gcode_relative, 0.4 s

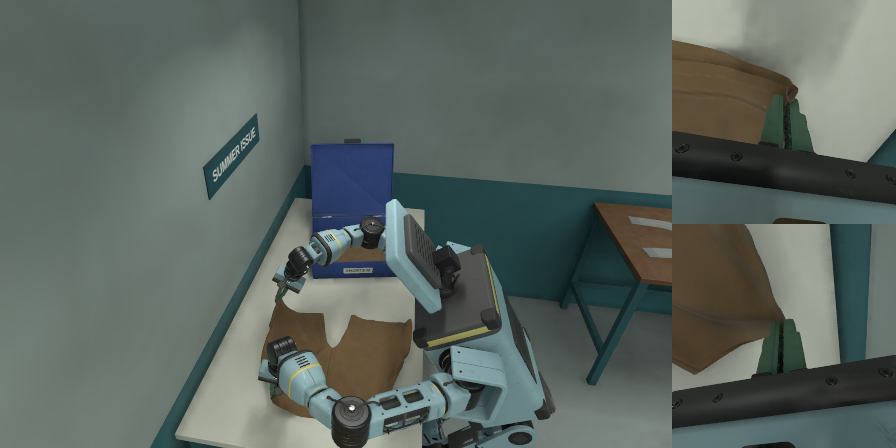R 708 -136 152, 44 0 -90, 90 -5 44, 2. L 631 219 71, 17 0 -99, 98 2 17, 4. Base. Camera 304 1046 1292, 13 -82 -55, -99 -16 1

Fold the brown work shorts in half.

T1 G91 G1 X-23.0 Y-1.5 Z33.1 A-0.4 B-1.5 C0.3 S1.9
T2 G91 G1 X-4.4 Y0.1 Z8.2 A0.0 B-2.4 C0.0 S1.4
